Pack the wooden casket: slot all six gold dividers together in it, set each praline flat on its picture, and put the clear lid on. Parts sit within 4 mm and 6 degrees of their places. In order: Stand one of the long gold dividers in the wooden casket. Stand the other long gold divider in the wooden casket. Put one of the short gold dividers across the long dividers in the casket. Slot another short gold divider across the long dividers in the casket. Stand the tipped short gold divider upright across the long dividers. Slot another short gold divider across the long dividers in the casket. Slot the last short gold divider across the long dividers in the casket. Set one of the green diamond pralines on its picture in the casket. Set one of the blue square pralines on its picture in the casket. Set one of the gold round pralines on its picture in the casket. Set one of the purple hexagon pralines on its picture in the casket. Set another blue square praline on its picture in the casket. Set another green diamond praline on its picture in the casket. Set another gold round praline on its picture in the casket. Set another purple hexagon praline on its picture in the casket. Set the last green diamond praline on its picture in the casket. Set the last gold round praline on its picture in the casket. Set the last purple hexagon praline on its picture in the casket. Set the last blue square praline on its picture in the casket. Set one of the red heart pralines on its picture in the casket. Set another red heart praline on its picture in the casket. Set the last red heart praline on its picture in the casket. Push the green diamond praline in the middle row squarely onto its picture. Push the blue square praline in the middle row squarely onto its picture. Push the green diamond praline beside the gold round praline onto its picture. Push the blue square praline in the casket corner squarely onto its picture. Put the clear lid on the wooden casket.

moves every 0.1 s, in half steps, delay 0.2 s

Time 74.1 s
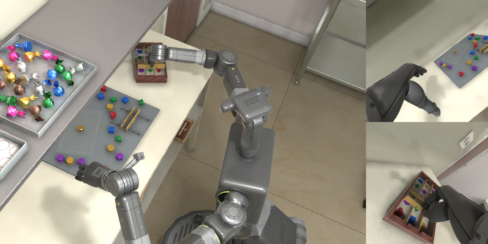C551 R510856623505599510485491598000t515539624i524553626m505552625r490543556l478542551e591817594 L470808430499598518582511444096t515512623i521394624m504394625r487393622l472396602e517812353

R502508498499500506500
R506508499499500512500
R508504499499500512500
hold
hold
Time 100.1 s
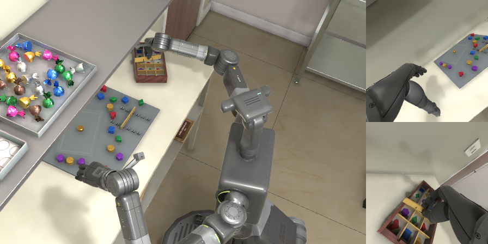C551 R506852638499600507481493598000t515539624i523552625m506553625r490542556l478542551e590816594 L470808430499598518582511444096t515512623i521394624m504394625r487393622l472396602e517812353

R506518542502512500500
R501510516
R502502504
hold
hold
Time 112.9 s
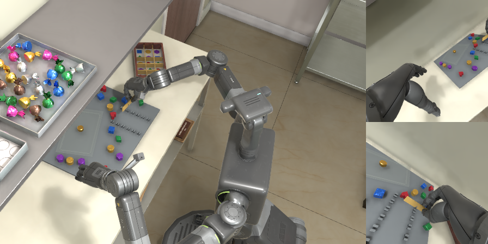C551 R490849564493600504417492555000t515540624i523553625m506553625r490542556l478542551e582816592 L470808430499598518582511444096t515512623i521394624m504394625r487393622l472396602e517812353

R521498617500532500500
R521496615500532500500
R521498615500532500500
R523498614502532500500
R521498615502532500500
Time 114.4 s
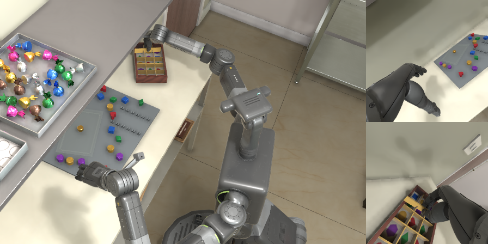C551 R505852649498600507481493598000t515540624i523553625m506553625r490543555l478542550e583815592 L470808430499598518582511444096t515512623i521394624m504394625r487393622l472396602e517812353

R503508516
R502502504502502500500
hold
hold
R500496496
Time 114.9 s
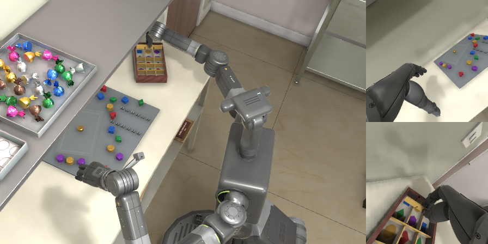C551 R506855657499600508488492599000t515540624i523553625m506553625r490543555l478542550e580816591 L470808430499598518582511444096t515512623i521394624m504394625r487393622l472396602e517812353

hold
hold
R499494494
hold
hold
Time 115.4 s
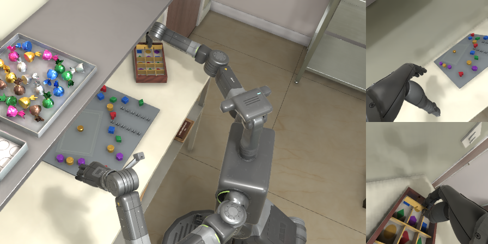C551 R506855656499600508488492599000t515540624i523553625m506553625r490543555l478542550e580816591 L470808430499598518582511444096t515512623i521394624m504394625r487393622l472396602e517812353

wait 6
R504498498
hold
hold
hold
hold
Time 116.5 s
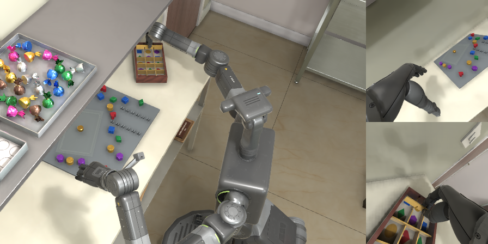C551 R506855656499600508488492599000t515540624i523553625m506553625r490543555l478542550e580816591 L470808430499598518582511444096t515512623i521394624m504394625r487393622l472396602e517812353

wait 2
R500496500502498496500
R498496500503498492500
R498496498503498490500
R500500498
R502502498
R502506498
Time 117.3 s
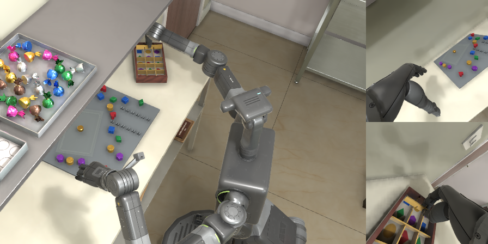C551 R506855656505599509487491599000t515540624i523553625m506553625r490543555l478542550e578816590 L470808430499598518582511444096t515512623i521394624m504394625r487393622l472396602e517812353

R500506498
R498506498
R500506498501500506500
R506508497499500512500
R508504499499500512500
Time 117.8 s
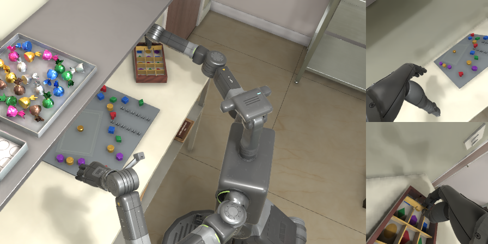C551 R505858656504599510487491599000t515540624i523553625m506553625r490543555l478542550e578817590 L470808430499598518582511444096t515512623i521394624m504394625r487393622l472396602e517812353

hold
hold
hold
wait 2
R502496498t501512495i499495498
hold
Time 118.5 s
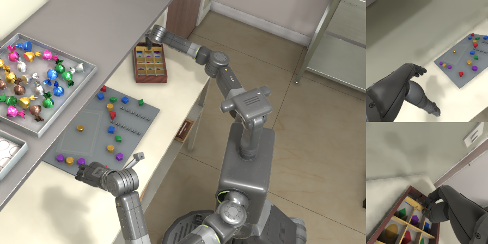C551 R506859656499600509487491599000t515540624i523553625m506553625r490543555l478542550e581818592 L470808430499598518582511444096t515512623i521394624m504394625r487393622l472396602e517812353

hold
R502502498500498500500
R504508496
R504512496
R502512498500500502500
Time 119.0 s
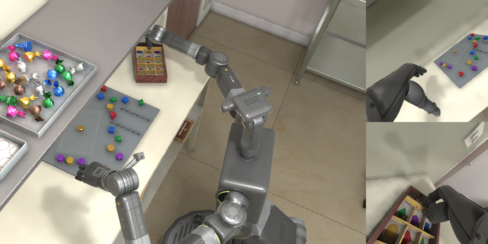C551 R506860656499600509486491599000t515540623i524553625m506553625r490543555l478542550e582818592 L470808430499598518582511444096t515512623i521394624m504394625r487393622l472396602e517812353

R500512498
R500512498
R502508498
R502504498
hold
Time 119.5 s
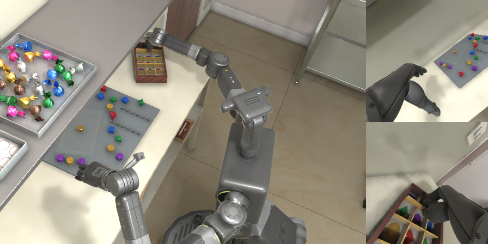C551 R506863656498600509487491599000t515540623i524553625m506553625r490543555l478542550e582819592 L470808430499598518582511444096t515512623i521394624m504394625r487393622l472396602e517812353

hold
hold
R502504498
R502508498
R502512498
R502510498
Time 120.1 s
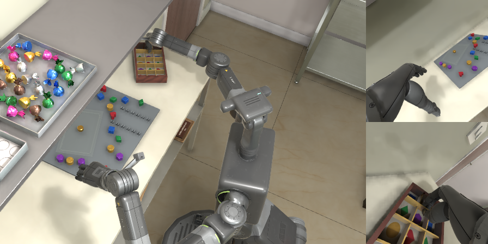C551 R506864656498600509487491599000t515540623i524553625m506553625r490543555l478542550e582820592 L470808430499598518582511444096t515512623i521394624m504394625r487393622l472396602e517812353

R500508498
hold
hold
R502500498
hold
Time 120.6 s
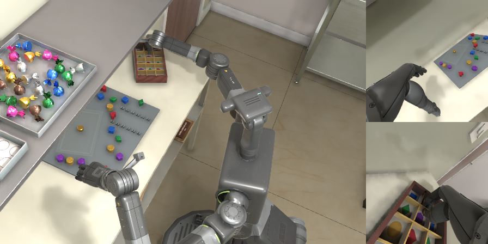C551 R506866656498600509487491599000t515540623i524554625m506553625r490543555l478542550e582821592 L470808430499598518582511444096t515512623i521394624m504394625r487393622l472396602e517812353

Rt501511497i499494498
hold
Rt501505499i499497499m500497499
Rt500500499i499500500m500499500
R502498500t500499499i500501500m500501500
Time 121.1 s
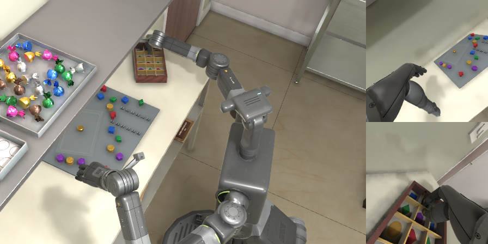C551 R506866656498600509487491599000t515540624i524554626m506553625r490543555l478542550e582821592 L470808430499598518582511444096t515512623i521394624m504394625r487393622l472396602e517812353

Rt500499500i500502500m500502500
Rt500498500i500503500m500503500
Rt500498500i500503500m500503500
Rt500496500i500504500m500504500
Rt500497500i500504500m500504500r500498502l500499502
Rr500499504l500499503
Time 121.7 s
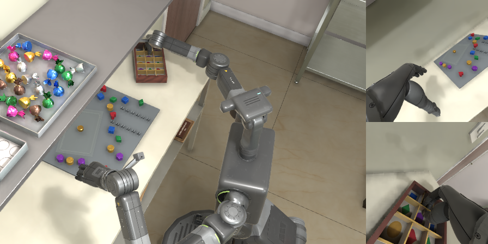C551 R506866656498600509487491599006t515536624i524558626m507557625r490543555l478542550e582821592 L470808430499598518582511444096t515512623i521394624m504394625r487393622l472396602e517812353

Rt500498501r500498507l501498506
Rr500499506l500499504
Rr500499503
R500494498r500500502l501499503
R500490498r500500502l501499503
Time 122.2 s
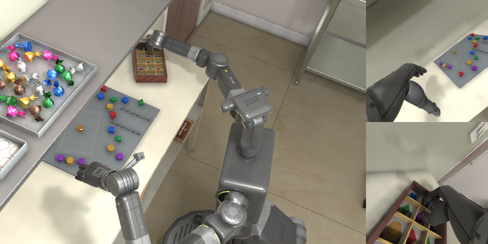C551 R506866656498600509487491599012t515533624i524561626m507560625r490541562l478540556e582821592 L470808430499598518582511444096t515512623i521394624m504394625r487393622l472396602e517812353

R500486498
R502482498498500498500r500500502l500500502
R502474498494500499500
R502462500488500497500
R502460500488500497500
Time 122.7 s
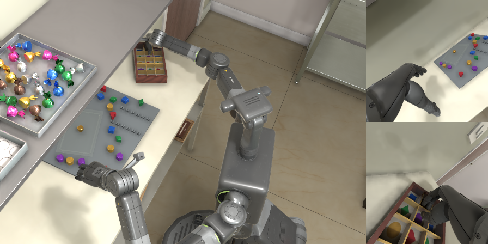C551 R506864656499600508486492599013t515533625i524561626m507560625r490541565l479539559e581819592 L470808430499598518582511444096t515512623i521394624m504394625r487393622l472396602e517812353

R500466498490500497500
R500478498
hold
hold
hold
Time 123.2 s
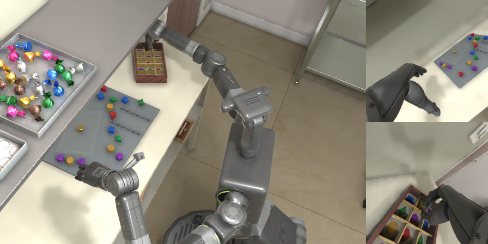C551 R506857656500600500486500599013t515533625i524561626m507560625r490541566l479539560e577816590 L470808430499598518582511444096t515512623i521394624m504394625r487393622l472396602e517812353

Rt500499500i500502500
Rt500489502i499513503m499493494
Rt500474502i499529502m498482476
Rt500464500i496536500m499483460
Rt501467497i493532495m500492459
Rt500477496m501499476
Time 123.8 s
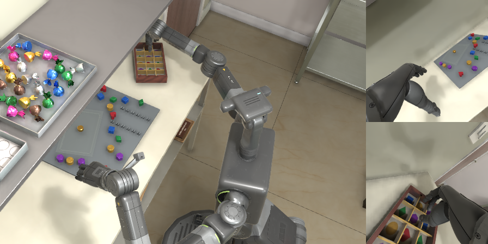C551 R506857656500600500486500599039t514511627i522587628m505543602r490541566l479539560e577816590 L470808430499598518582511444096t515512623i521394624m504394625r487393622l472396602e517812353

Rt500488497i495508497m501500490
Rm501500495
hold
Rm500501498
R501496492500498500500t501505501i500494501
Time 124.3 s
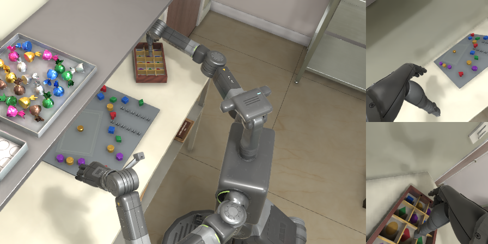C551 R506857656500600500486500599071t515488623i515605624m506543575r490541566l479539560e577816590 L470808430499598518582511444096t515512623i521394624m504394625r487393622l472396602e517812353

R500496484t501511502i500488502
R501496466500494500500t500512501i500488501
R499498444500490500500t500512499i500493499e541498512
R499498422500486500500t500510494
R495496404500484500500t500511487i500494491
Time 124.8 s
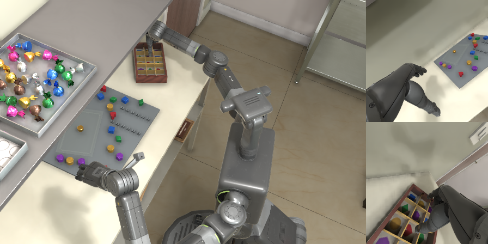C551 R506857650500600500483500598051t515501624i515591626m506543574r490541566l479539560e582817592 L470808430499598518582511444096t515512623i521394624m504394625r487393622l472396602e517812353

R494496392498482500500t500511484i500489484
R494498388498482500500t501510487i501489483
R494498388498482500500t501512493i501491489
R494498390500480500500t501511497i501490496
R494496388498480500500t501505499i501493499e506496501
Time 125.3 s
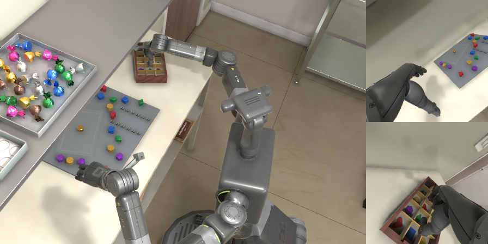C551 R504857625500600501469499595027t516518607i516577608m506543574r490541566l479539560e591818594 L470808430499598518582511444096t515512623i521394624m504394625r487393622l472396602e517812353

R495498388498480500500t500501500i500495500e500494500
R494496390498482500500i500496500
R494498388500480500500
R494498390500480500500t500503500i500498500
R496502390500480498500t500500499
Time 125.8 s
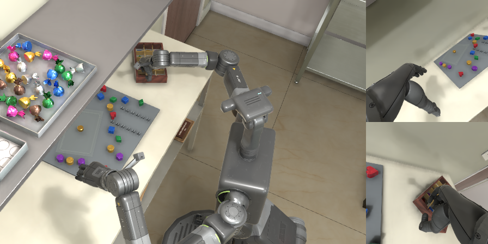C551 R502857598500600501454499589018t517523607i517568608m506543574r490541566l479539560e591817594 L470808430499598518582511444096t515512623i521394624m504394625r487393622l472396602e517812353

R494510396498482498500t501503499i501497499m500500499r500500499l500500499
R495522408498484500500t500501500i500499500m500501500r500499500l501500500e471504493
R497528428498488500500t500502500i500498499m500500499l500500499e477504494
R500524454500492500500i499501500m500500501l500500501
R500514474
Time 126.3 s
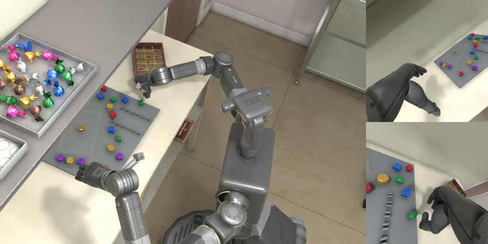C551 R501861575500600500441500581014t517526606i517566607m506544574r490540565l479539559e585819593 L470808430499598518582511444096t515512623i521394624m504394625r487393622l472396602e517812353

Ri500501501
hold
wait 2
R502498500
R502500500
R502500502
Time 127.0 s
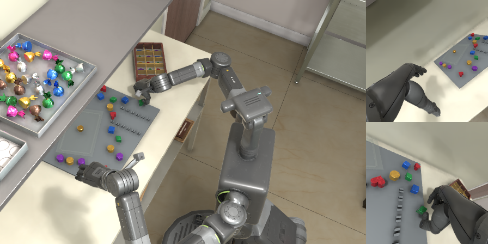C551 R501863572500600500440500580014t517526606i517567608m506543575r490540566l479539560e584819592 L470808430499598518582511444096t515512623i521394624m504394625r487393622l472396602e517812353

hold
hold
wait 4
R500508498
R500516498
R500524498498500500500
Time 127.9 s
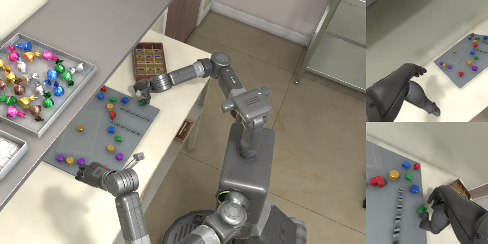C551 R501863572500600500440500580014t517526606i517567608m506543575r490540566l479539560e584820592 L470808430499598518582511444096t515512623i521394624m504394625r487393622l472396602e517812353

R500522500
R502516500
R502510500
hold
hold
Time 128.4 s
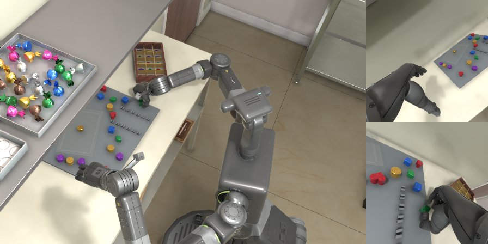C551 R500869572500600499440500580014t517526606i517567608m506543575r490540566l479539560e584822592 L470808430499598518582511444096t515512623i521394624m504394625r487393622l472396602e517812353

hold
Rt501502501i500497500
Rt501504501i501495500
Rt501504500i501495500
Rt500504500i500495500
Ri500495500
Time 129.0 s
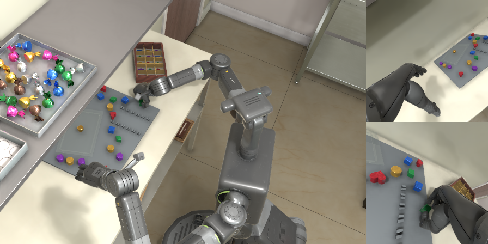C551 R500869572500600499440500580009t518529607i518563608m506543575r490540566l479539560e584822592 L470808430499598518582511444096t515512623i521394624m504394625r487393622l472396602e517812353

Rt500498499i500499499l500500499
Rt500501498i501497497m500500498r500501499l500500498
Rm500500497r500500497l501500497
Rt500503499i500497499m500500497
Rm500500497r500500497l501501497
Rm500500497r500500497
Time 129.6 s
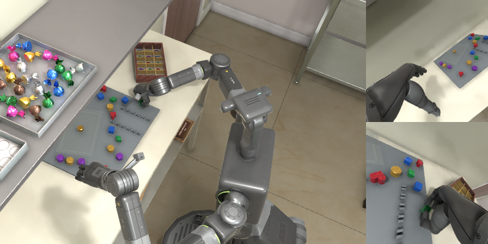C551 R500869572500600499440500580007t518530606i518561607m506543572r490540564l479539558e584822592 L470808430499598518582511444096t515512623i521394624m504394625r487393622l472396602e517812353

Rm500500497l500500498
R502496500i501496498m500500497r499501498l500500498
R502488500
R502474500
R502454500m500501498r500501499l500501499
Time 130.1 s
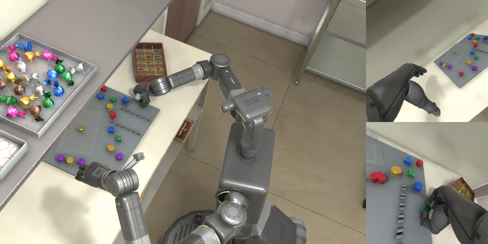C551 R500869572500600499440501580007t518531606i518562608m506543568r490540560l479540555e584822592 L470808430499598518582511444096t515512623i521394624m504394625r487393622l472396602e517812353

R502440504
R504442520502496500500
R508458537502492502500
R512478563502486502500
R516492583502480502500
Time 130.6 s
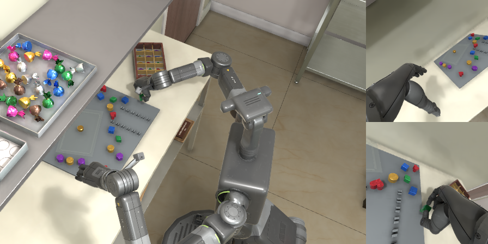C551 R501857575500600500438500579007t518531606i518561608m506544566r490542559l478541553e586818593 L470808430499598518582511444096t515512623i521394624m504394625r487393622l472396602e517812353

R517498599502478502500e572494513
R520498605502476504500e569492510
R520496609502476504500
R520496607502476504500
R518498607502476504500
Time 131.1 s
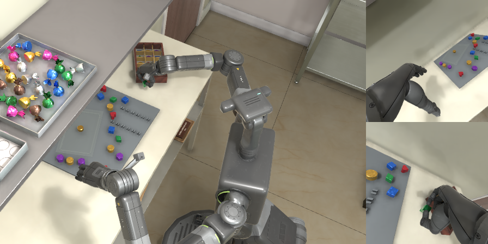C551 R504856596498600501426498567007t518531606i518561608m506544566r490542559l478541553e602817596 L470808430499598518582511444096t515512623i521394624m504394625r487393622l472396602e517813353

R518500607505476506500
R517506593504478504500
R515510579502482504500
R511510555502488502500
R509508533502492502500
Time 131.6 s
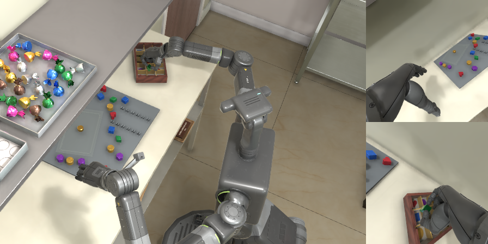C551 R508857622495600503414494551007t518531606i518561608m506544566r490542559l478541553e609818596 L470808430499598518582511444096t515512623i521394624m504394625r487393622l472396602e517813353

R505504514
hold
hold
hold
hold
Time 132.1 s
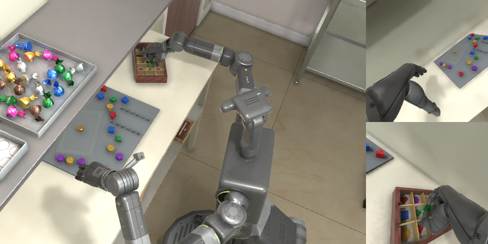C551 R509859628494600503412493547007t518531606i518561608m506544566r490542559l478541553e609818596 L470808430499598518582511444096t515512623i521394624m504394625r487393622l472396602e517813353

hold
R502496496
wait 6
R500508498500502500500
R500520498
R500528498500502500500
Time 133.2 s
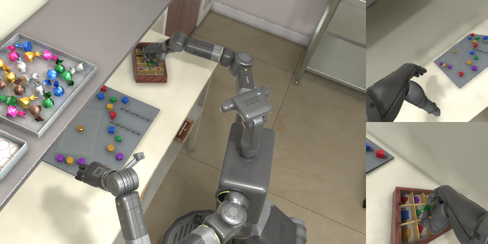C551 R509860628494600503412493547007t518531606i518561608m506544566r490542559l478541553e609818596 L470808430499598518582511444096t515512623i521394624m504394625r487393622l472396602e517813353

R500524498
R500518498
R502512498
hold
hold
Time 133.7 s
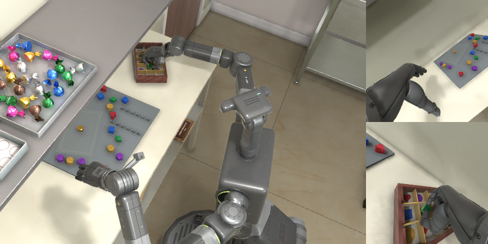C551 R509866628494600503413493548007t518531606i518561608m506544566r490542559l478541553e609819596 L470808430499598518582511444096t515512623i521394624m504394625r487393622l472396602e517813353

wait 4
R502496500
hold
hold
R500496498
hold
Ri500497499
Rt500501500i500499500
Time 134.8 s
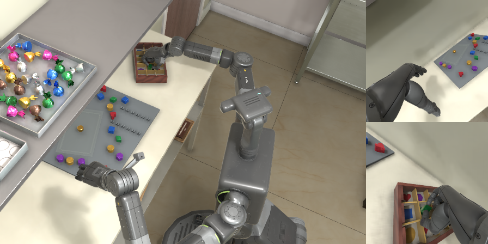C551 R509866628494600503413493548007t518531606i518561608m506544566r490542559l478541553e609819596 L470808430499598518582511444096t515512623i521394624m504394625r487393622l472396602e517813353

Rt500499500i500501500
Rt500498500
Rt500497501i500502500
Rt500498500i500504500m500500502r500500502l500500502
Rm500499505l500499504
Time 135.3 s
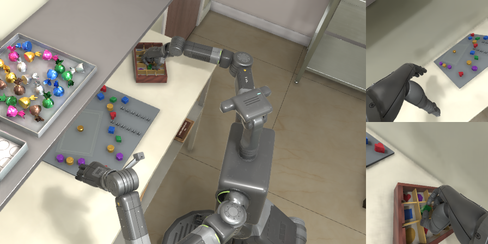C551 R509866628494600503413493548009t518530606i518562608m506544566r490542559l478541553e609819596 L470808430499598518582511444096t515512623i521394624m504394625r487393622l472396602e517813353

Rm500500506
Ri499501500m500500505r500500502l501498503
Rm500500504r500500502l501499503
Rl500500502
R502494498r500500502l500500501
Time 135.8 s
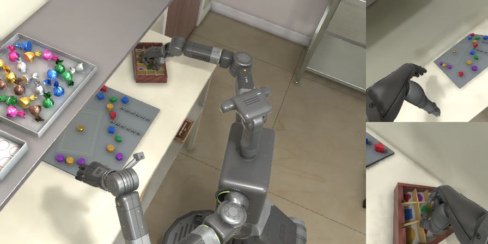C551 R509866628494600503413493548012t518528606i518566608m506544572r490541562l479539558e609819596 L470808430499598518582511444096t515512623i521394624m504394625r487393622l472396602e517813353

R502492498r500500502
R502482496
R499474492500502500500r500499501
R490464475r500499501
R477460452500504500500
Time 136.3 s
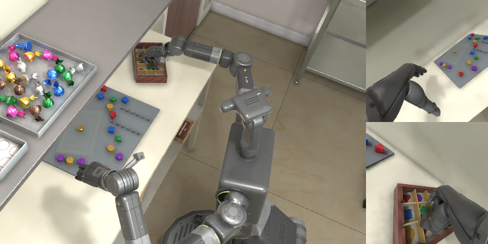C551 R509864628494600503413493549012t518528606i517566608m506544574r490541565l478539559e609819596 L470808430499598518582511444096t515512623i521394624m504394625r487393622l472396602e517813353

R462470421500506498500e470494499
R450484396498508496500e452494499
R442494379498510496500e435496496
R440498373498510496500e425500493
R438496371498510496500e416500488
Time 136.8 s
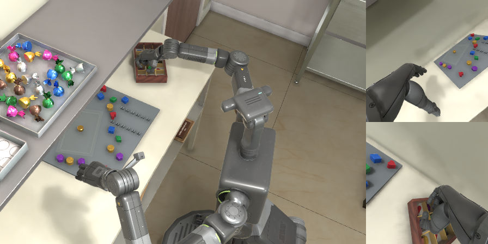C551 R499859609496600502416496553012t518528606i517566608m506544574r490540565l478539559e601818596 L470808430499598518582511444096t515512623i521394624m504394625r487393622l472396602e517812353

R440500371498510496500e406500481
R445508385498510496500
R454516400498510496500
R467520429
R480516456498504498500
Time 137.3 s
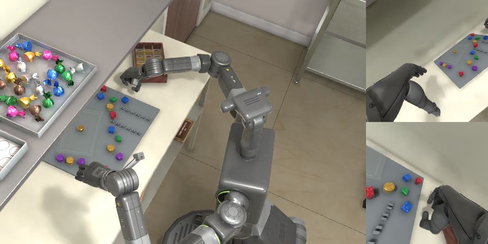C551 R485860579499600501421499561012t518528606i517566608m506544574r490540565l478539559e580819591 L470808430499598518582511444096t515512623i521394624m504394625r487393622l472396602e517812353

R492508481
R499502494
hold
hold
hold
hold
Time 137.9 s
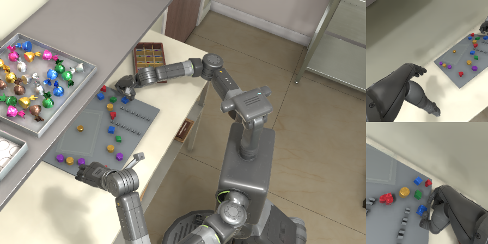C551 R482863574500600500422500562012t518528606i517566608m506544574r490540565l478539559e575820589 L470808430499598518582511444096t515512623i521394624m504394625r487393622l472396602e517812353

hold
R502498502
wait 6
R502508500t500497500i500503500
R502518500
R502526500
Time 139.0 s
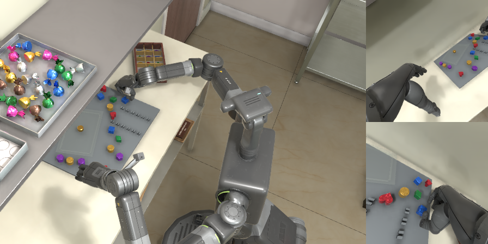C551 R482863574500600500422500562013t518527606i517567608m506544574r490540565l478539559e575820589 L470808430499598518582511444096t515512623i521394624m504394625r487393622l472396602e517812353

R502524500
R502518498
R502510498
hold
R502500500
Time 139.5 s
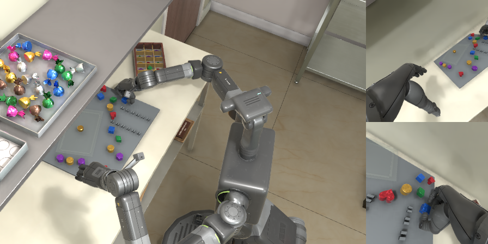C551 R482869574500600500422500562016t518525606i517569608m506544574r490540565l478539559e575822589 L470808430499598518582511444096t515512623i521394624m504394625r487393622l472396602e517812353

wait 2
Rt500505500i501495500
hold
Ri500495500
Ri500495500
Rt500499499i500498498
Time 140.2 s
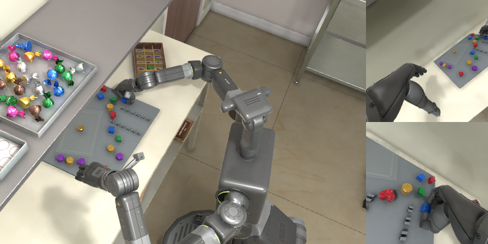C551 R482869574500600500422500562011t518529606i518565608m506544574r490540565l478539559e575822589 L470808430499598518582511444096t515512623i521394624m504394625r487393622l472396602e517812353

Rt500500499i501497498m500500497r500500497l501501498
hold
Rt500504499i500497499m500500497r500500497l501500497
Rm500500497r500500497l500500498
Rm500500497l500500498
